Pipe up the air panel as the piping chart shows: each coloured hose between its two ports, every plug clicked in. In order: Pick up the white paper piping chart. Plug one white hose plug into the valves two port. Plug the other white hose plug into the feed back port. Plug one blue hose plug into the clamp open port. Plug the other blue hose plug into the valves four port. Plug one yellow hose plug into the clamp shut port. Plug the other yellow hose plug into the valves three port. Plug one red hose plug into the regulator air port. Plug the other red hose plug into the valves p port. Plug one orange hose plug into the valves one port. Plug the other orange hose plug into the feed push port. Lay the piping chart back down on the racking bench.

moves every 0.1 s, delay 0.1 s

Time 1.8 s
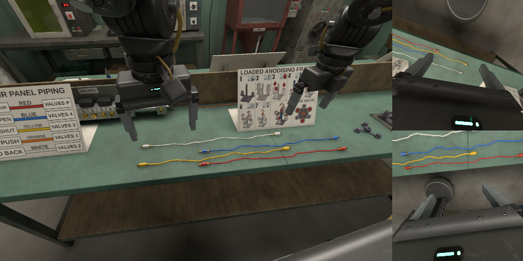C544 R582579355500600500597500524110e615494304 L482564318500600500403500476110e433474274 E485545

hold
R500498500 L500498500
R500493500e500493500 L500493500e500493500
R500486500e500486500 L500486500e500486500
R500479499e500480500 L500479499e500480500
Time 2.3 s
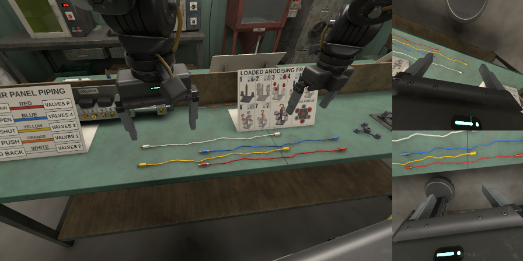C544 R582579355500600500597500524110e615494303 L482563318500600500403500476110e433473274 E485545

R500474499e499477499 L499475499e500477498
R499472500e499475498 L499473500e500476497
R499475500e499476499 L500475500e500477499
R500479500e500478500 L500479500e500479501
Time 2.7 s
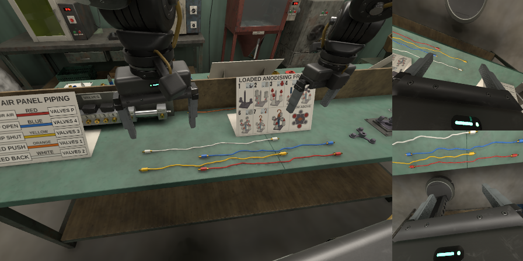C544 R582577355500600500597500524110e615493303 L482562318500600500403500476110e433473273 E485545

R500480500e500479500 L500480500e500479501
R500479500e500479500 L500479500e500478500
R500479500e500479500 L500478500e500478500
R500478499e500478500 L500478499e500478500
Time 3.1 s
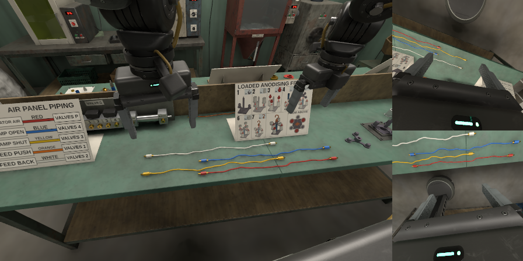C544 R582577355500600500597500524110e615493303 L482562318500600500403500476110e433473273 E485545

R499477499e500478500 L500478499e500478500
R499478500e500479500 L499479500e500478500
R500480500e500479501 L499479500e500479500
R500481500e501480501 L500480500e500479501
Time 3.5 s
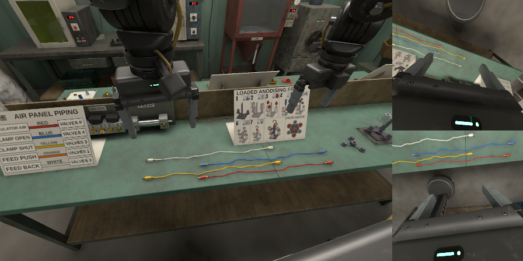C544 R582577355500600500597500524110e615494303 L482562318500600500403500476110e433473273 E485545

R500484500e502481502 L500484500e500480504
R500490500e501488502 L500491500e500487504
hold
hold
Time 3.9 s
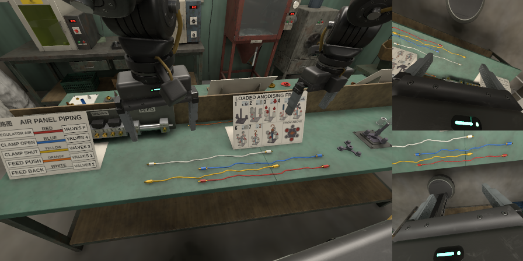C544 R582579355500600500597500524110e615495304 L482564318500600500403500476110e433474274 E485545

hold
hold
hold
B500500503
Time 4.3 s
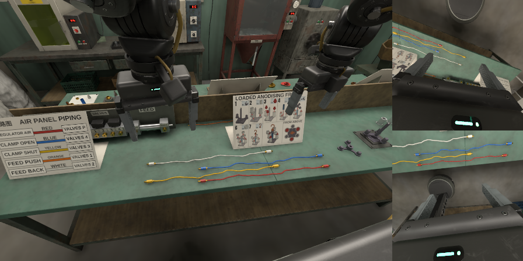C544 R582579355500600500597500524110e615494304 L482564318500600500403500476110e433474274 E485545

B501500510
B503500521
R498500501 B504500533
B505500543
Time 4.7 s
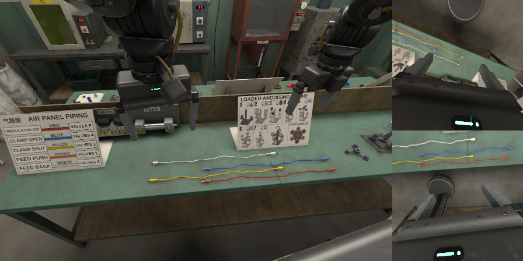C544 R582579355500600500597500524110e615494304 L482564318500600500403500476110e433474274 E485545

B506500553
R497499500 L497500500 B507500560
B507500567
B508501572
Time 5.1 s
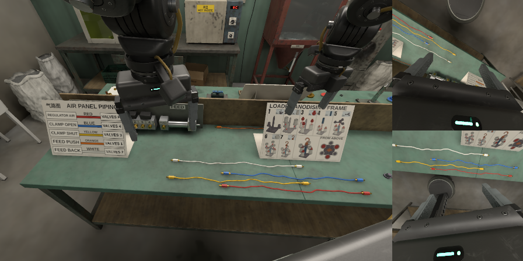C544 R582579355500600500597500524110e615494304 L482564318500600500403500476110e433474274 E485545

R499499500 B509501575
B509501577
L498500500 B509501576
R499500499 B509501574
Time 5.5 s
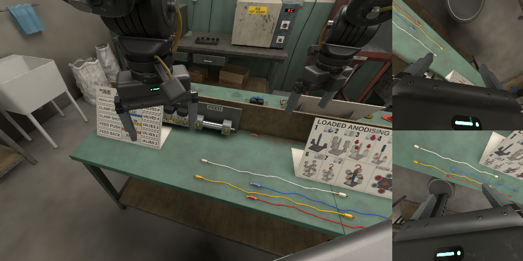C544 R582579356500600500597500524110e615494304 L482564318500600500403500476110e433474274 E485545

B509501573
B508501568
B507501560
B506500552
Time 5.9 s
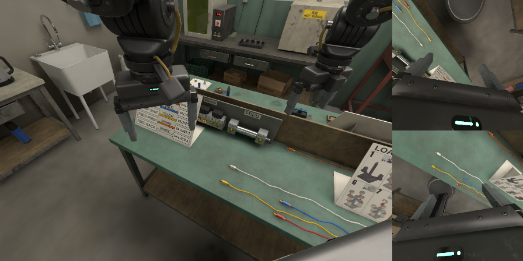C544 R582579356500600500597500524110e615494304 L482564318500600500403500476110e433474274 E485545

B505500543
L502499499 B504500535
R502499499 L502499499 B503500524
R502500499 B501500512
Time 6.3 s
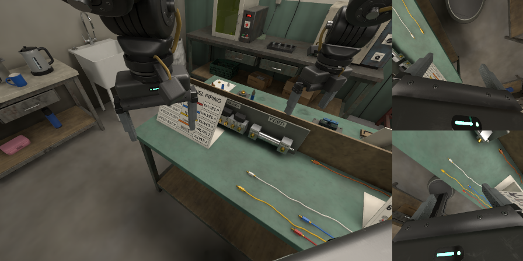C544 R582579356500600500597500524110e615494304 L482564318500600500403500476110e433474274 E485545

R502500498 L502500499 B503500504
B512500503
R501500500 B525500504
B538500506
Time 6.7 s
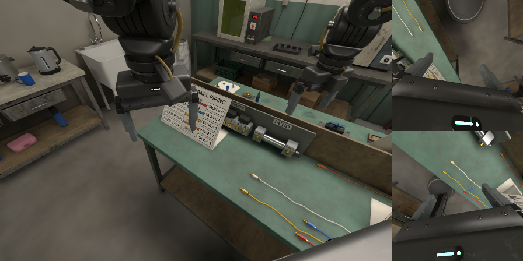C544 R582578356500600501597500524110e614495306 L482563318500600501403500476110e432474277 E485545

B548501509
B556501511
B560501510
B562501510
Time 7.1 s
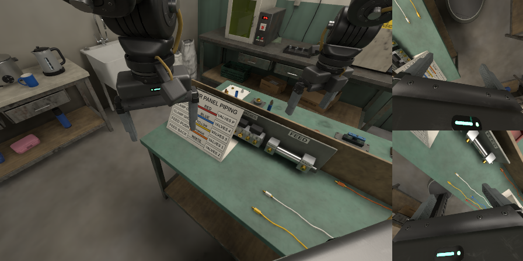C545 R582579355500600500597500524110e616494303 L482564318500600500403500476110e434474273 E485545

B560501511
B554500510
B545500508
B535500508
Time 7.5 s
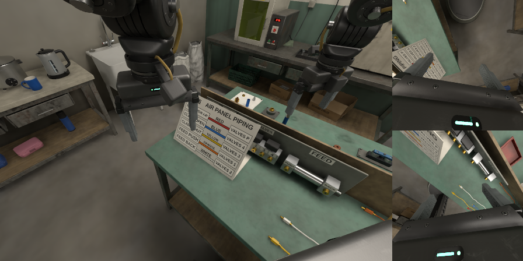C545 R582579355500600499597500524110e616494302 L482564318500600500403500476110e434474273 E485545

B524500506
B511500502
hold
hold
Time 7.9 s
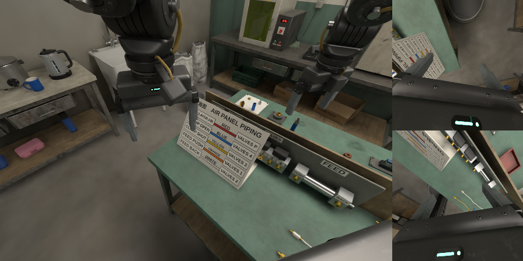C545 R582579355500600499597500524110e616494303 L482564318500600500403500476110e434474273 E485545

hold
hold
hold
hold
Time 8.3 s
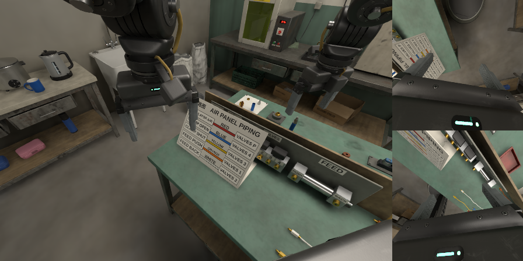C544 R582579355500600500597500524110e615494303 L482564318500600500403500476110e433474274 E485545

hold
hold
hold
hold
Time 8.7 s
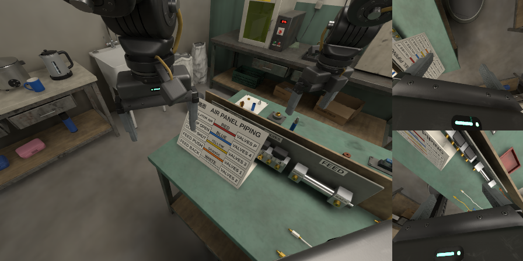C544 R582579355500600500597500524110e615494304 L482564318500600500403500476110e433474274 E485545

R502499501500501500500
R506498500501502501500
R510497499501502501500
R514496497502503502500e510500488
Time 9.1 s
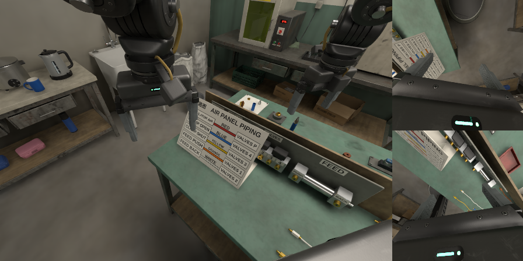C544 R585578355499600501597501522110e618495302 L482564318500600500403500476110e433474274 E485545

R517495496502504502500e512500485
R520494496502505503500e515502482
R522495496502505504500e517505481
R523497495503506504500e519506478
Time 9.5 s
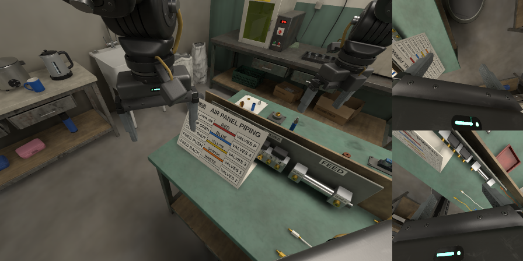C544 R592576354495600504599505516110e623496295 L482564318500600500403500476110e433474274 E485545

R525498494503506505500e520509477
R526499492503506506500e521511476
R525501491503506507500e522515476
R523504490503506507500e523518476
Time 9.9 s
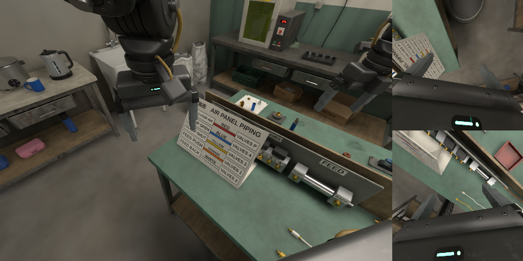C544 R603576350487599509599513508110e632501284 L482564318500600500403500476110e433474274 E485545

R521508490502506508500e523522477
R519511491502505509500e522525478
R515514491502504510500e522529480
R510516492502502511500e521531482
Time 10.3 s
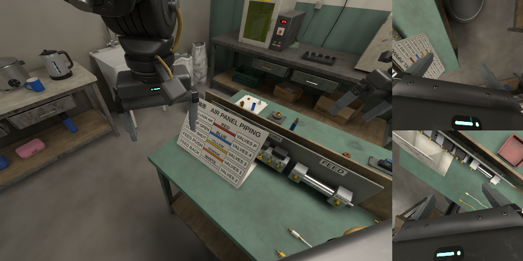C544 R611580346474596514597526501110e642511275 L482564318500600500403500476110e433474274 E485545

R505519493502501511500e519534486
R500521496502500511500e516536490
R495521499501499511500e514537495
R489521501501498511500e512539500
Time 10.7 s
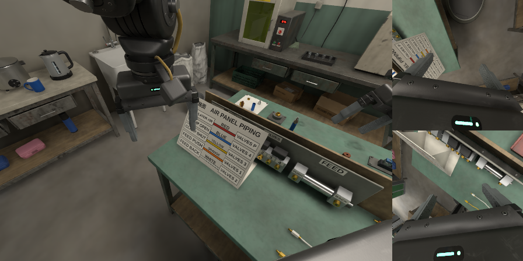C544 R611588345459590517591541502110e649526270 L482563318500600500403500476110e433474274 E485545

R483521503501496511500e509537505
R478520505502494511500e506537509
R474518508502493510500e504534513
R471515509502492509500e501533518
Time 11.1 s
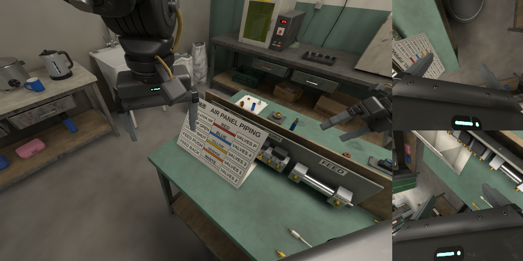C544 R603597347444582515583555510110e652541274 L482564318500600500403500476110e433474274 E485545

R468512510502491508500e498529522
R466508511503490507500e495523524
R465506512503489506500e493519526
R465503511504489505500e492514527
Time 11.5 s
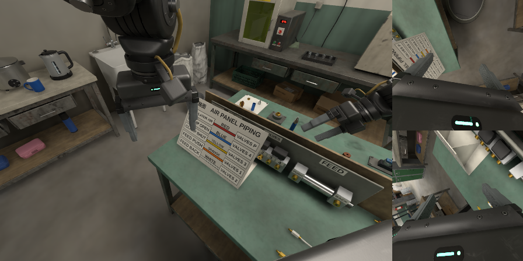C544 R589601352434575510574562524110e650552283 L482564318500600500403500476110e433474274 E485545

R466500511504489503500e491512527
R468497510504489502500e489504527 Le500500501
R470495510504489501500e488499526
R471493509504489500500e487495526
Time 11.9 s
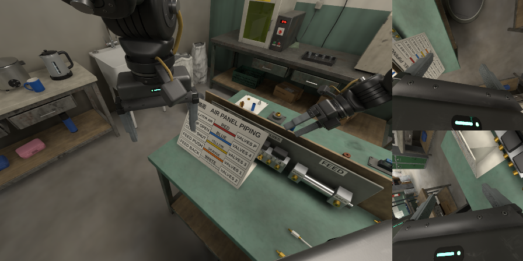C544 R576601356431572503567563538110e646554295 L482564318500600500403500476110e433474274 E485545

R474492509504490499500e488493525
R478492507504491498500e488491521
R480491506505492498500e489491518
R483491505505493497500e489489516 Le500500500
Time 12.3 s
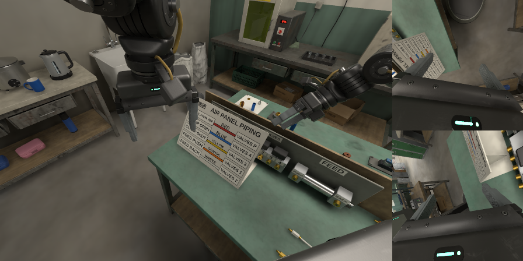C544 R567597359432574498563559551110e641551304 L482564318500600500403500476110e433474274 E485545

R487492505504493497500e490487514
R489492505503494497500e491488513
R491492504503495498500e491489510
R492494503503496498500e494491507
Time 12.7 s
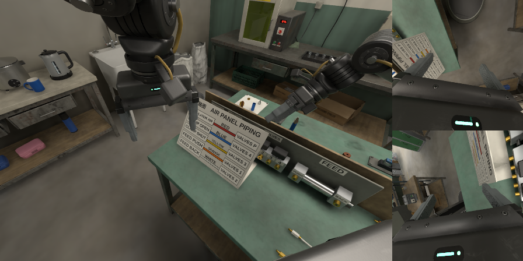C544 R562594361436576496560554559110e637546309 L482564318500600500403500476110e433474274 E485545

R494494503502497498500e495491506
R496495502502498498500
R498496501
R499498500501499499500
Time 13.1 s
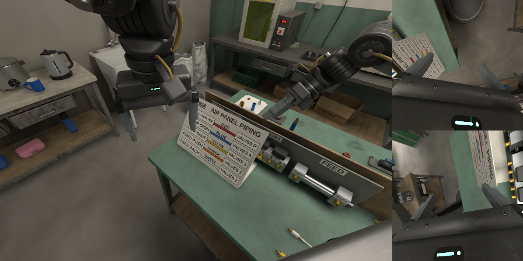C544 R560592362438578496559550563110e636543311 L482563318500600500403500476110e433474274 E485545

R499499500
hold
hold
hold
R498503511500500500460
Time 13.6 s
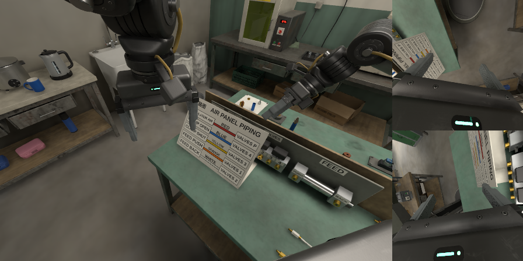C544 R560592362438579496559550563110e635543311 L482563318500600500403500476110e433474274 E485545

R495506524500500500460
R491509539500500500460
R489512549500500500460
R488514555500500500460e458492538
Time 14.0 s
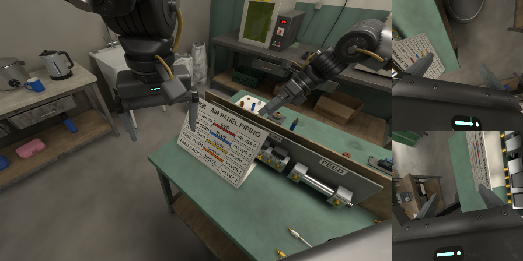C544 R558594374438578496559550563080e626542322 L482563318500600500403500476110e433474274 E485545

R488515556500500499472
R488513554
R487515549
R485518539501501500500
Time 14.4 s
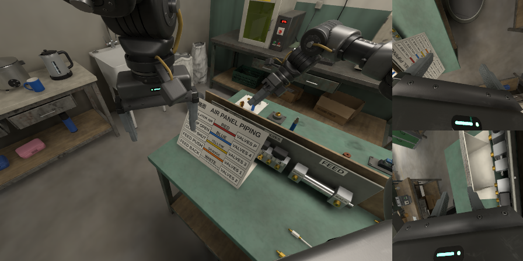C544 R553600396438578495559550563045e604540338 L482564318500600500403500476110e433474274 E485545

R483521527
R483521515
R486518506
R492511501
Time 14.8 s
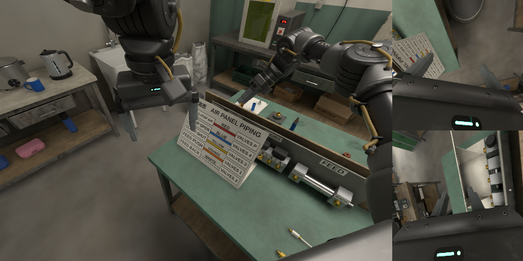C544 R547609406438578495559550563045e592544344 L482564318500600500403500476110e433474274 E485545

hold
hold
hold
hold
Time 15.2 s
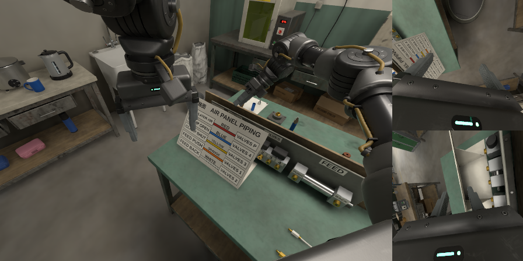C544 R545611407438578496559550563045e592545345 L482564318500600500403500476110e433474274 E485545

R494508500500500500495
R487517499
R482523499
R481524499
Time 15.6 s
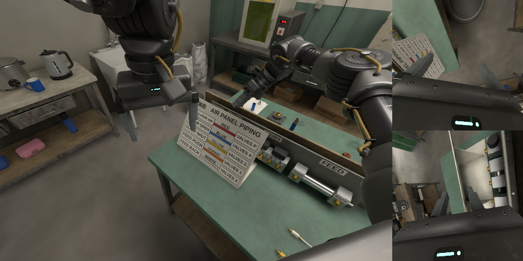C544 R542615406438578496559550563040e591549345 L482564318500600500403500476110e433474274 E485545

R481524499
R482522498
R484519498
R487516498
